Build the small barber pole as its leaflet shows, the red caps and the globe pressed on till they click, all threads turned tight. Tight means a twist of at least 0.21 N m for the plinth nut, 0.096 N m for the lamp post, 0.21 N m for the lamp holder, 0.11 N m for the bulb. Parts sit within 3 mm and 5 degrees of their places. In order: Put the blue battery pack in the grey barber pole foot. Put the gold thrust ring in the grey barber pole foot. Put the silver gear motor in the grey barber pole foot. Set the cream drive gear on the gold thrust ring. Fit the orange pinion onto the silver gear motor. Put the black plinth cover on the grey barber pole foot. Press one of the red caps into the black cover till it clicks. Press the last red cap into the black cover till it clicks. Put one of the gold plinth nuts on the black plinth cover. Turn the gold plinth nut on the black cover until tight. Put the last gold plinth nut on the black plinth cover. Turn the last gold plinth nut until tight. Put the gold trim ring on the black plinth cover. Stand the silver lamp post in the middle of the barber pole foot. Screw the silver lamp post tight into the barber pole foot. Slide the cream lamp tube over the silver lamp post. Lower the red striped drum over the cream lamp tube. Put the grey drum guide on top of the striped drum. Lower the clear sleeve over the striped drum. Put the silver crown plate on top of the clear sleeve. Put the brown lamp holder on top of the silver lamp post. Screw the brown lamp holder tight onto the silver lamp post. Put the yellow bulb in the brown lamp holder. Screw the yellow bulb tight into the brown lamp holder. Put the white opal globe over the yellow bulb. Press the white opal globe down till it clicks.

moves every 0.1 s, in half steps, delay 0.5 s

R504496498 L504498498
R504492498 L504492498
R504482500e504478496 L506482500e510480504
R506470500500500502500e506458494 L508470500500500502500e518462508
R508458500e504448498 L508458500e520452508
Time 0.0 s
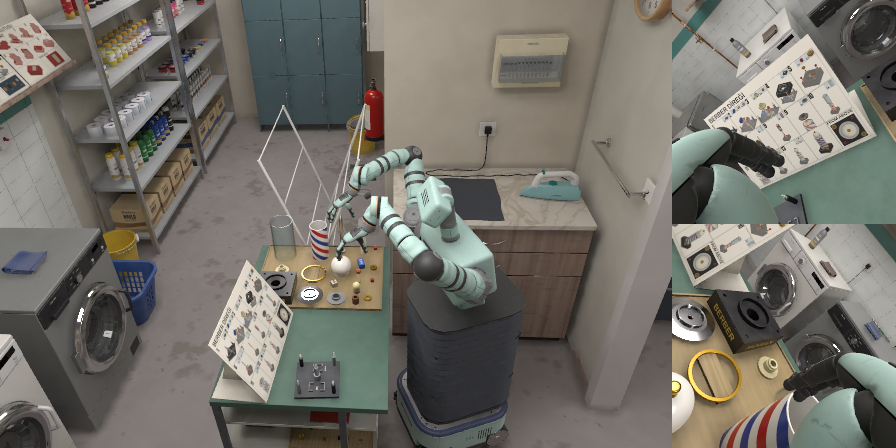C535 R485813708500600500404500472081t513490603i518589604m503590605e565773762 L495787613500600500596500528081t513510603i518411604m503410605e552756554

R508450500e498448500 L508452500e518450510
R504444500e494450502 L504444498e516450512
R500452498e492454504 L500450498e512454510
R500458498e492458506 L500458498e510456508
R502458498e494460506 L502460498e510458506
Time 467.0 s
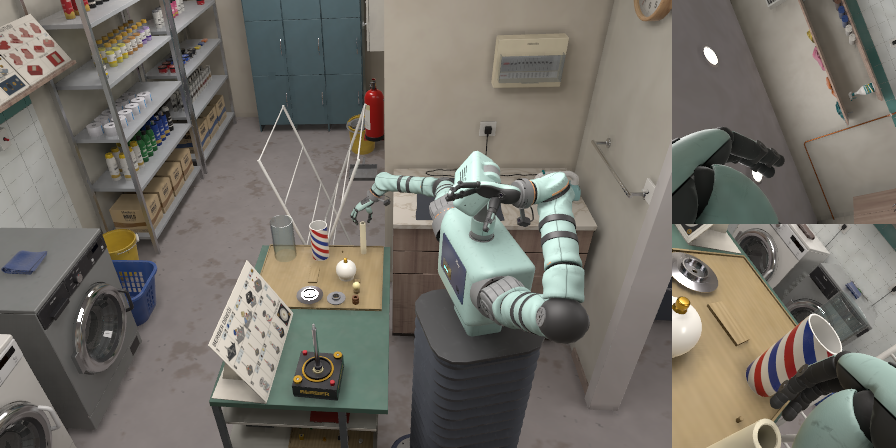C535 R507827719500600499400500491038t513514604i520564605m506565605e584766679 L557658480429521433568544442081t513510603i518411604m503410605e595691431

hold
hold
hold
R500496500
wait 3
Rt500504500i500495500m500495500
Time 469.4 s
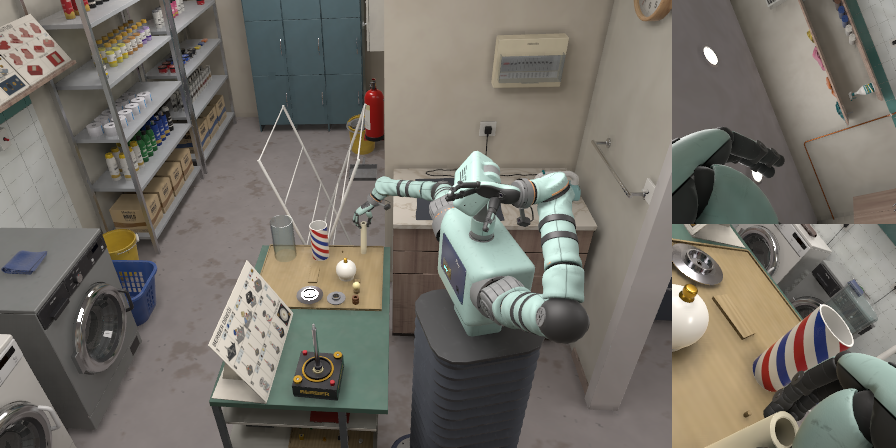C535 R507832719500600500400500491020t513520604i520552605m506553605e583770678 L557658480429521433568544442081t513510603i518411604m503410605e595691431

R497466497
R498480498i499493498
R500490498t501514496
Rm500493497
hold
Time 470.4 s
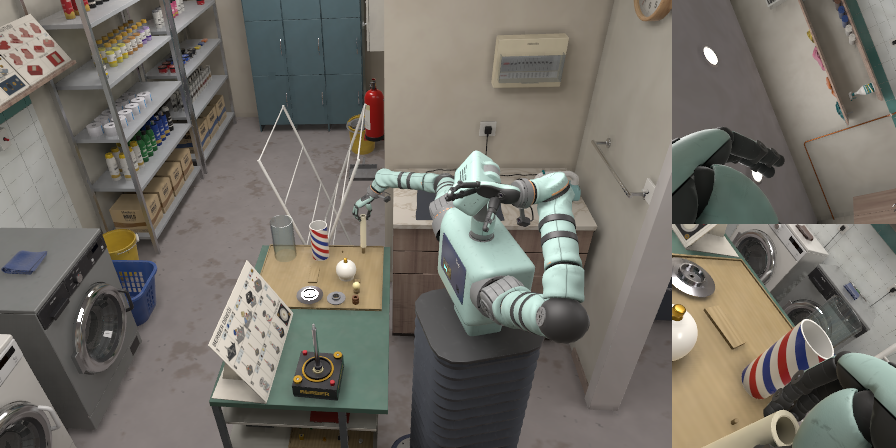C535 R507822719500600500400500491018t513522604i521552605m505553605e586763680 L557658480429521433568544442081t513510603i518411604m503410605e595691431

Re461584461
Re448576458
Rm499491496e435568457
Re434552461
hold
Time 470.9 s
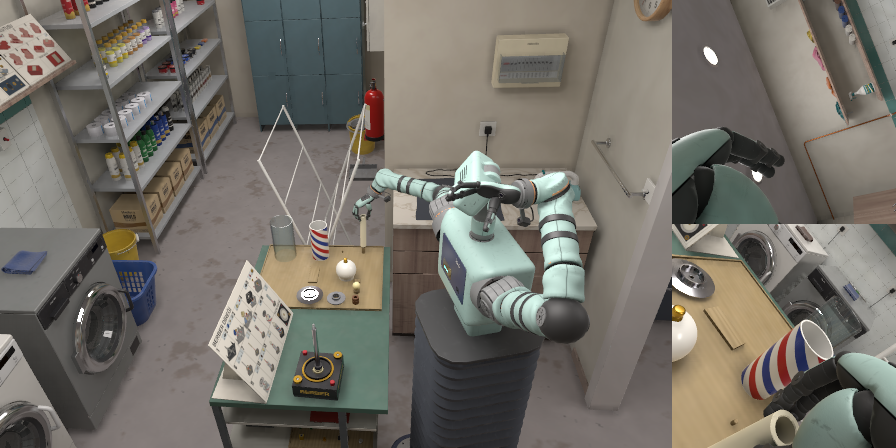C535 R507822719500600499400500491018t513522604i520552606m505553605e585773677 L557658480429521433568544442081t513510603i518411604m503410605e595691431

R499496496
hold
hold
R499482496e496498501
R496468491
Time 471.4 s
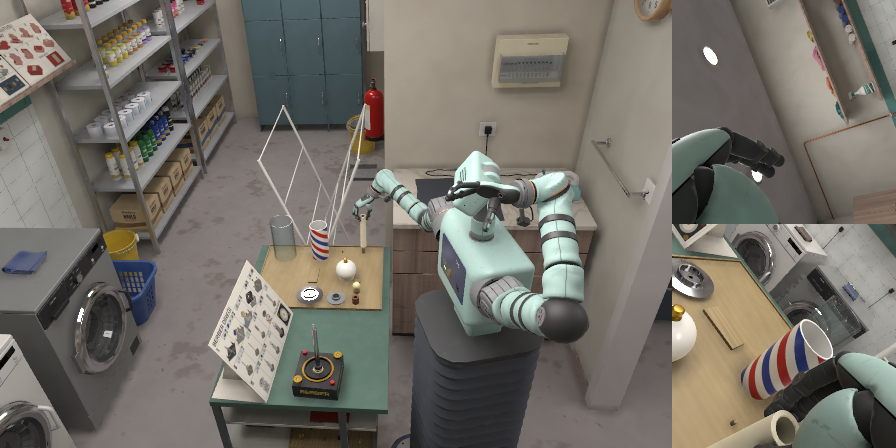C535 R507822719499600499400499491018t513522604i519552606m504553605e570793666 L557658480429521433568544442081t513510603i518411604m503410605e595691431

R491458467500498500500
R485452440500494500500
R478456417500494500500
R474462401500494500500e519518484
R474466397498494500500e513518485
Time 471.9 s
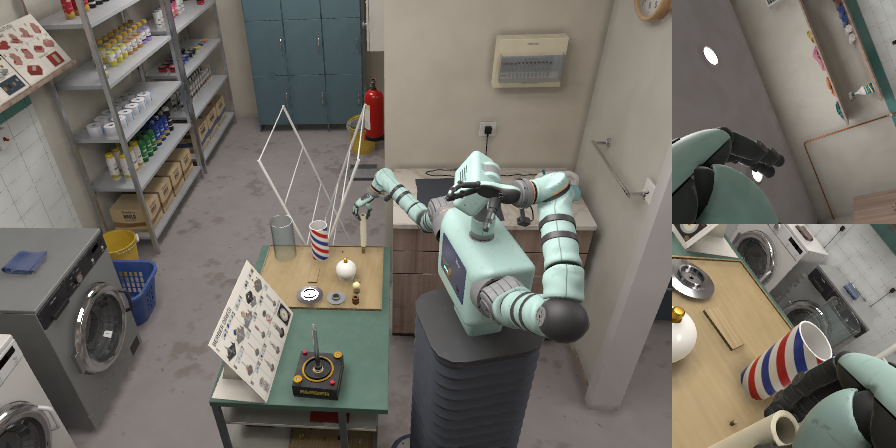C535 R507820719500600500400500491018t513522604i519552606m504553605e569793665 L557658480429521433568544442081t513510603i518411604m503410605e595691431

R471466396498494500500e510510490
R471466396498494500500e507504496
R472466398498494500500e502500500
R472466398496494501500t500517495i499491497e495498503
R471464396496492501500e487492507
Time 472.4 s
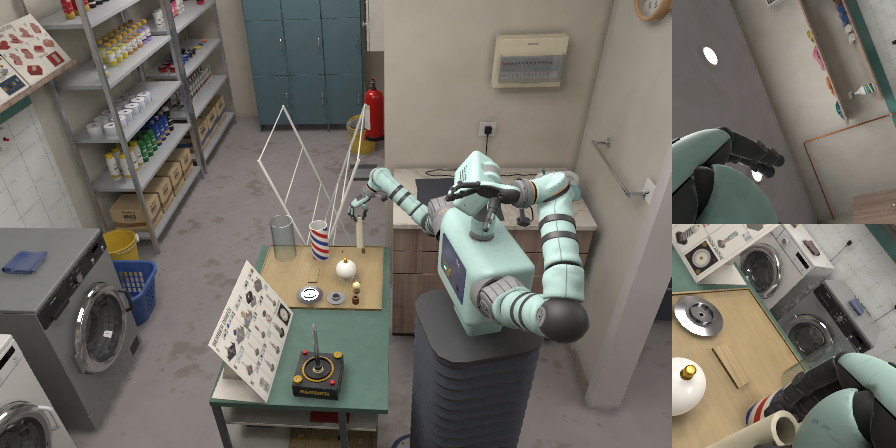C535 R502810699500600501401501487018t513522604i519552606m504553605e574796663 L557658480429521432568544442081t513510603i518411604m503410605e595691431

R473466395498492500500e480488511
R473466395498494500500e472486514
R472466398498494500500e463482516
R472466398498494500500e454478516
R472464398498494500500e444472516
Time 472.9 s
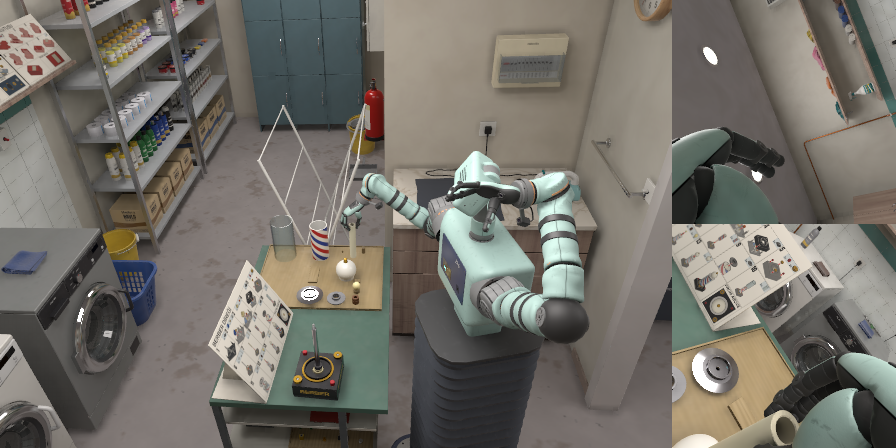C535 R495801672500600501402500482018t513522604i520552606m504553605e575797662 L557658480429521432568544442081t513510603i518411604m503410605e595691431

R471464396498494500500e436468514
R471466396498494500500e426464510
R474464397498494500500e419462505
R474464397496494501500e411460497
R473464395496492501500e405456486
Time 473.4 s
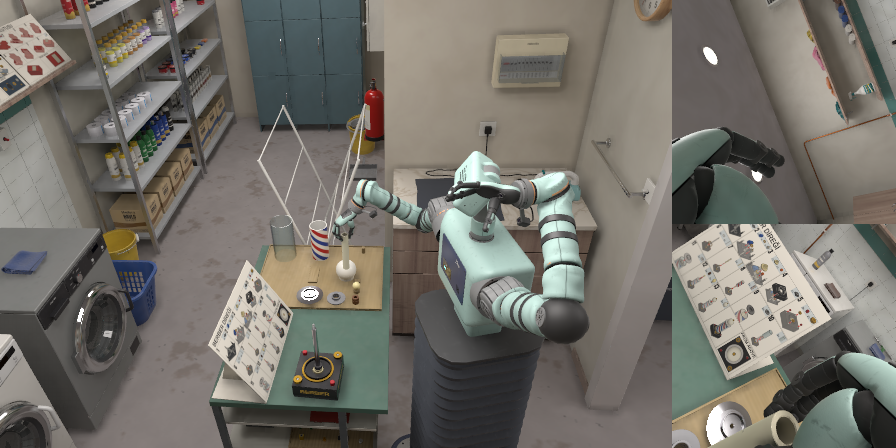C535 R487792644500600501403501476018t513522604i520552605m504553605e567792666 L557658479429521433568544442081t513510603i518411604m503410605e595691431

R474464397498492500500e403458476
R474464397498494500500e402460462
R474464397498494500500e405464451
R474464397498494500500e409466440
R474464397498494500500e413470431
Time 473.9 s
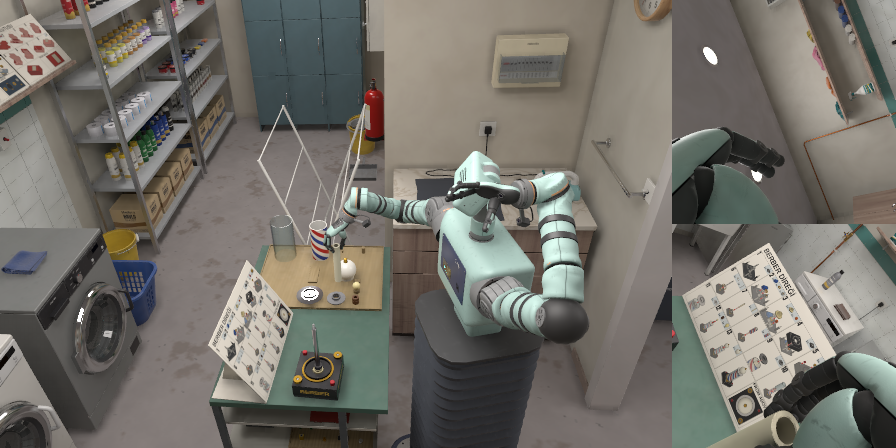C535 R480784616501600501404501471018t513522604i520552605m504553605e545782668 L557658479429521433568544442081t513510603i518411604m503410605e595691431

R473464395498494500500e420472423
R476464397498494500500e429472417
R476462397498494502500e438474413
R476464397498494502500e446474410
R476464399498494502500e455476405
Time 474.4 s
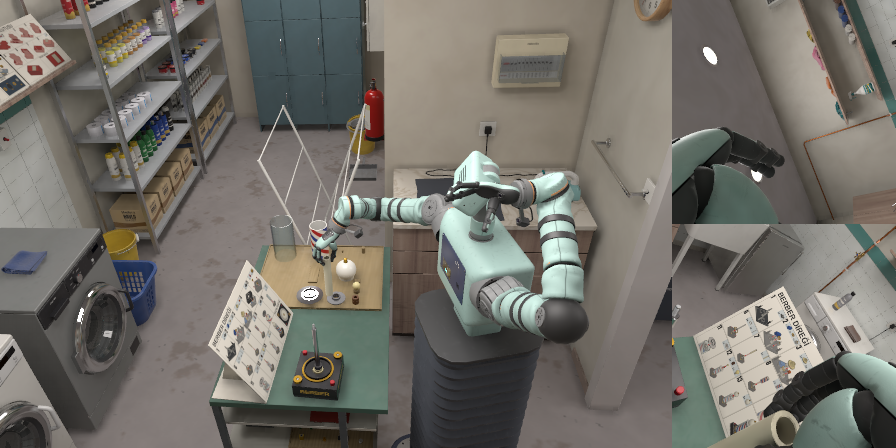C535 R472775588501600501406501466018t513522604i520552605m504553605e519770657 L557658479429521433568544442081t513510603i518411604m503410605e595690431

R478466407498494500500
R480470418498494500500
R488488445
R496504472
R500504492
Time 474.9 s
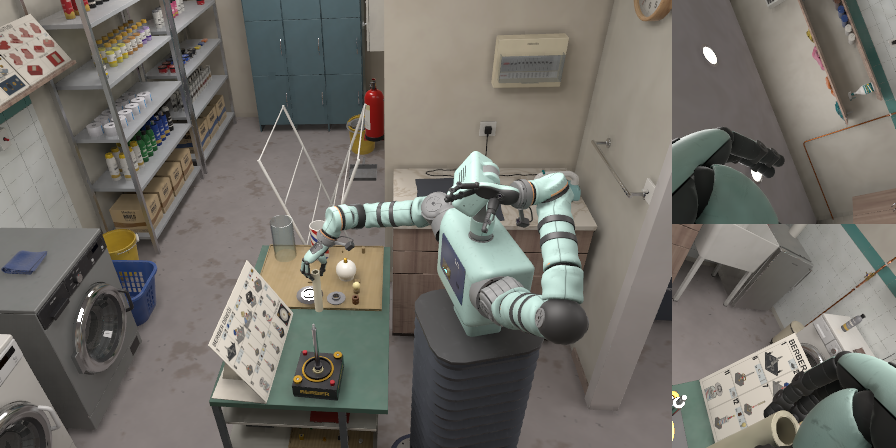C535 R465767560501600501408501461018t513522604i520552605m504553605e500762634 L557659479429521433568544442081t513510603i518411604m503410605e595691431

hold
R503498503498500502500
hold
hold
hold
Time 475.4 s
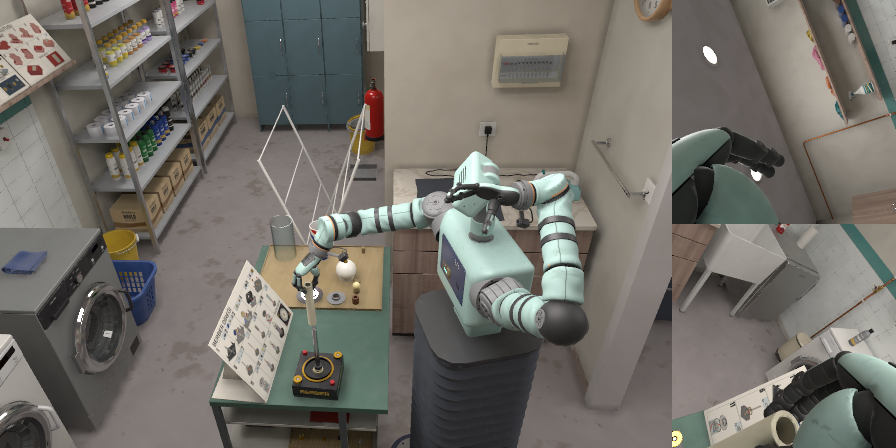C535 R461764544501600501409502458018t513522604i520552605m504553605e494758617 L557659478429521433568544442081t513510603i518411604m503410605e595691431

hold
R503496503
R503496505
hold
hold
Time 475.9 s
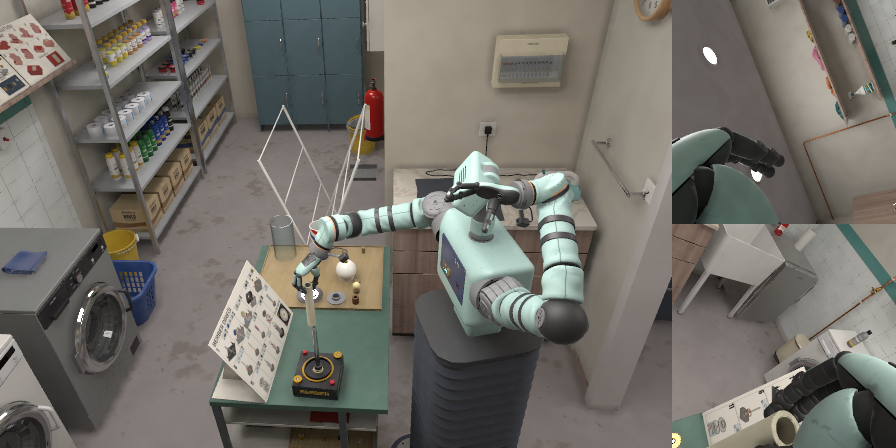C535 R461764544500600500409500458018t513522604i520552605m504553605e494759616 L557658479429521433568544442081t513510603i518411604m503410605e595691431

hold
hold
R506504501
R508512500
R507516503
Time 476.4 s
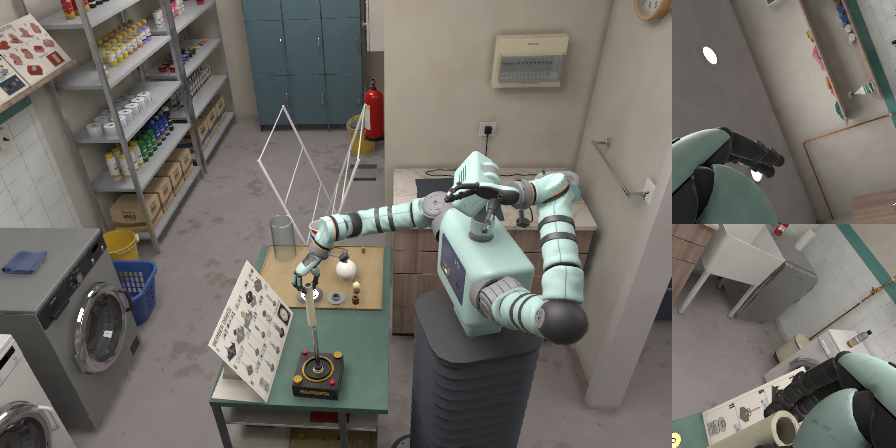C535 R461764545500600500409500458018t513522604i520552605m504553605e494759617 L557658479429521433568544442081t513510603i518411604m503410605e595691431

R505516503
R502508502
R502500502500500498500
hold
hold
hold
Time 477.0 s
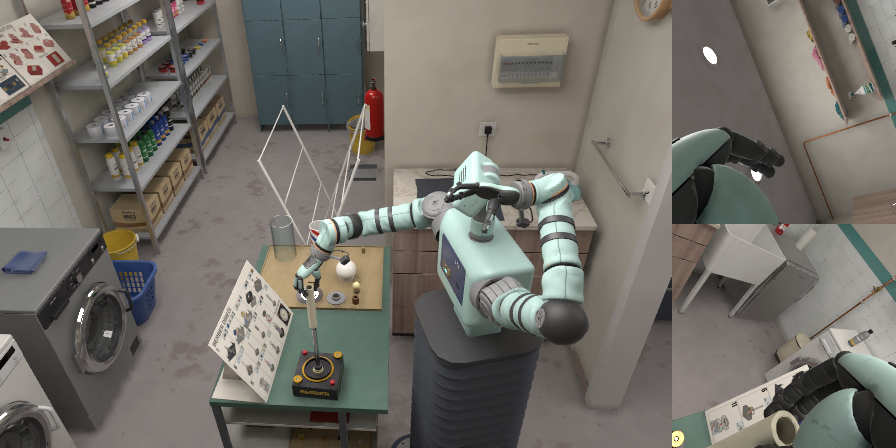C535 R462767544500600500409500458018t513522604i520552605m504553605e495761617 L557659479429521433568544442081t513510603i518411604m503410605e595691431

R500500502
R498504502
R498506502
R500506502
R502504502e503514497
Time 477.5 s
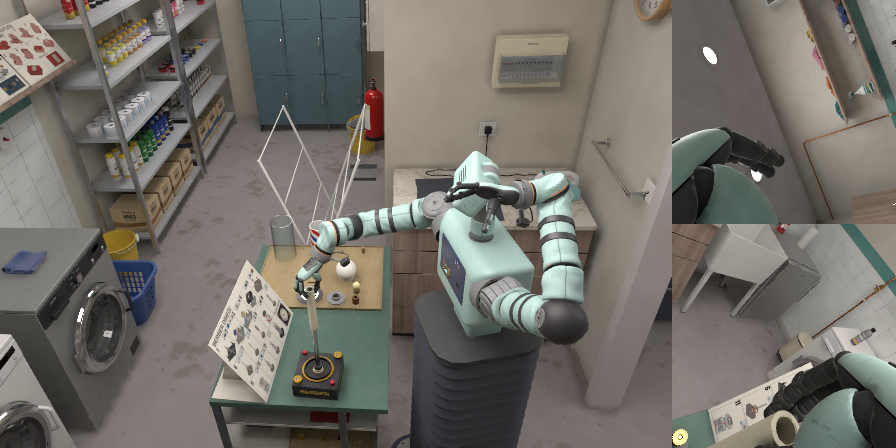C535 R462769544501600500409501458018t513522604i520552605m504553605e495761617 L557658479429521433568544442081t513510603i518411604m503410605e595691431

R504502501
R502500502
hold
hold
hold
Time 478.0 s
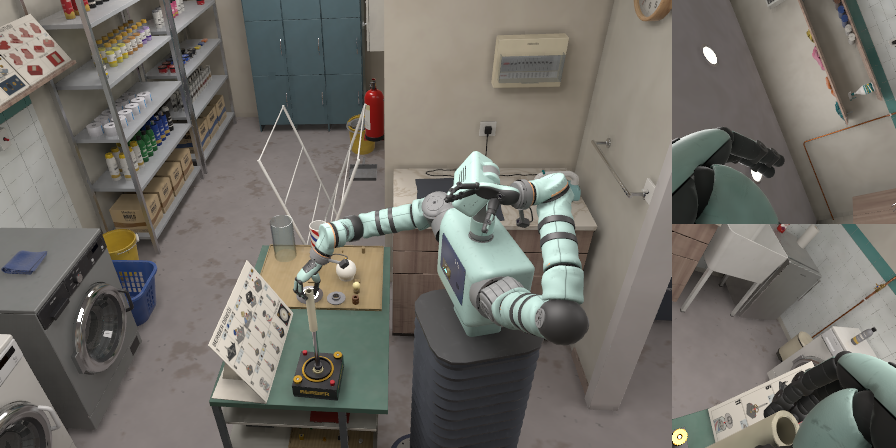C535 R461770544501600500409501458018t513522604i520552605m504553605e496763617 L557658479429521433568544442081t513510603i518411604m503410605e595691431

R502508502
R502522502
R505542503t499517495
R503562503
R502574502
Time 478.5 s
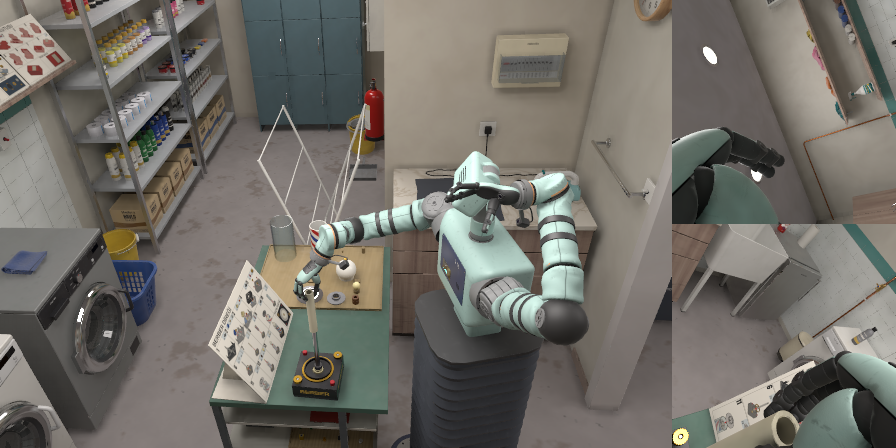C535 R461771544501600500409501458018t513522604i520552605m504553605e496764617 L557658479429521433568544442081t513510603i518411604m503410605e595691431

R504582501
R505586503
R503584503t502517495m501491496
R502574502
R502564502
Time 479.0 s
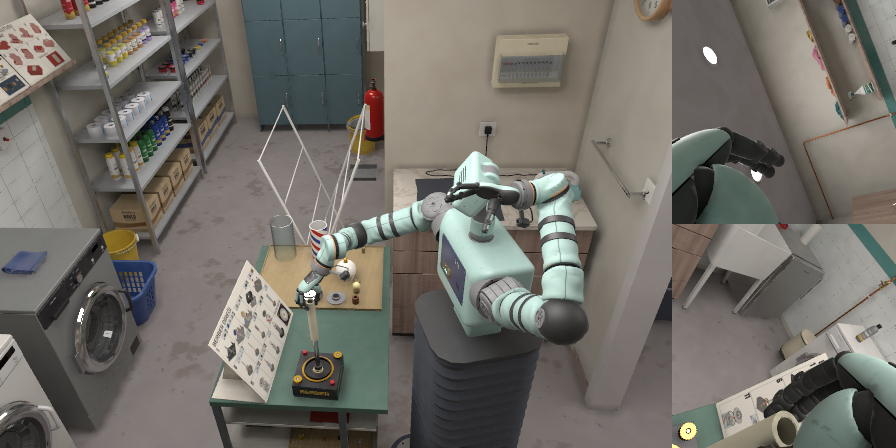C535 R461783544501600500409501458018t511522604i520552605m504553605e499771618 L557659479429521433568544442081t513510603i518411604m503410605e595691431

R502546502
R502526502
R502514502
R500508502t503517495
hold
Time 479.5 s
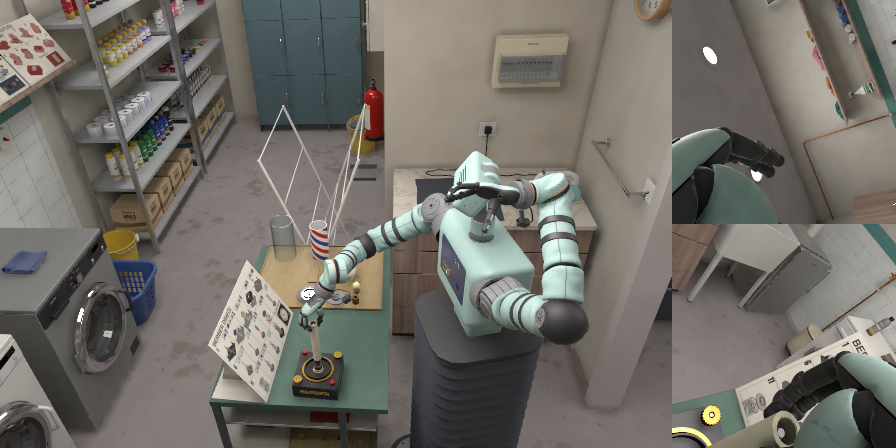C535 R461806544501600500409501458018t511522604i520552605m506554605e506784620 L557658479429521433568544442081t513510603i518411604m503410605e595691431

hold
hold
hold
Rt503513496i499494498m499493497
Rt501505499i500498499m500498499
